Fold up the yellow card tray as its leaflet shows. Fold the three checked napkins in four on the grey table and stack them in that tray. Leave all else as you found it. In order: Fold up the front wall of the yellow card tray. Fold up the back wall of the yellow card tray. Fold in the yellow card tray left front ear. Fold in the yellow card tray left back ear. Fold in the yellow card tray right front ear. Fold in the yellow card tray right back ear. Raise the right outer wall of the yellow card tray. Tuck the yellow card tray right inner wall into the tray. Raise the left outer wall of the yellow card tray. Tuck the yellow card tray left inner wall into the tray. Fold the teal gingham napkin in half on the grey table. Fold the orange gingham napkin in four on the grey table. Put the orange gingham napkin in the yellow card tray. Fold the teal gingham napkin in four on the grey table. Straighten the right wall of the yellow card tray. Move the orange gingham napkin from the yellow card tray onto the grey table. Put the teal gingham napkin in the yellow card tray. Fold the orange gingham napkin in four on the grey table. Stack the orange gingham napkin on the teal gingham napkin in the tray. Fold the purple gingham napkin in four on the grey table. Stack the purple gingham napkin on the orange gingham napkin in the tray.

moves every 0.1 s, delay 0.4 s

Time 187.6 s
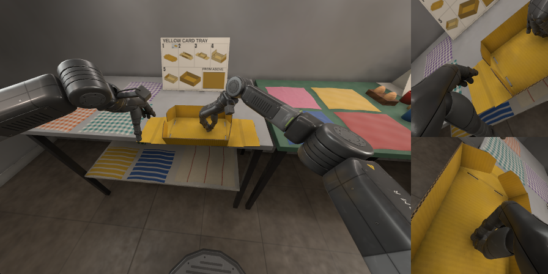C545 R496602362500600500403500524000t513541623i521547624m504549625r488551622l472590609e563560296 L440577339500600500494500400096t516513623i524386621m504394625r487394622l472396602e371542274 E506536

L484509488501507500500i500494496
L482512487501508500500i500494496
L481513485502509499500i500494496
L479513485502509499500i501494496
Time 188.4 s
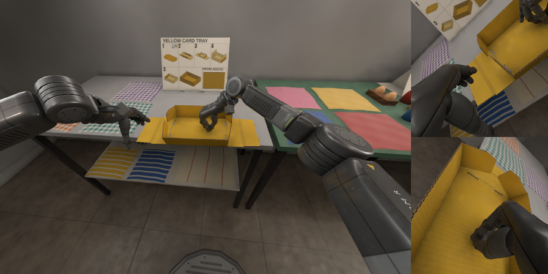C545 R496602362500600500403500524000t513541623i521547624m504549625r488551622l472590609e563560296 L431582333501600503482503402096t516513623i524380618m504394625r487394622l472396602e364547261 E506536

L480513486502509499500i500494496
L480513485502509499500i500494495
L480514486502509499500i501495495
L484516488502507499500i501495495
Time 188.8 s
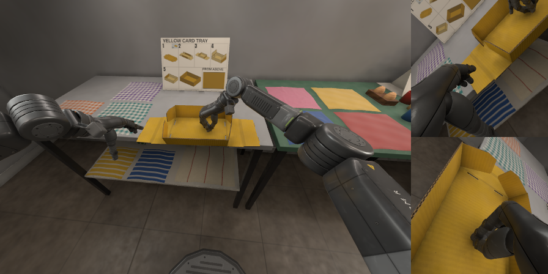C545 R496602362500600500403500524000t513541623i521547624m504549625r488551622l472590609e563560296 L423587327502600505469505405096t515513623i525376615m504394625r487394622l472396602e359550247 E506536

L489520490503505499500i501494495
L498525494504502499500e499505485
L505527498505499498500i500495495
R500511500 L510527500505498497500i500495495
